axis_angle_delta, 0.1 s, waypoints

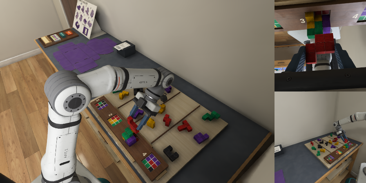R 398 -89 135, -68 17 -71, -23 -97 0, 56. Camera 88 -397 725, 54 49 -69, 62 -78 -6

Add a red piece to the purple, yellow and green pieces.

position: 0.1 0.0 -0.2; rotation: -0.66 -0.75 0.08 0.5; gripper: 4.6
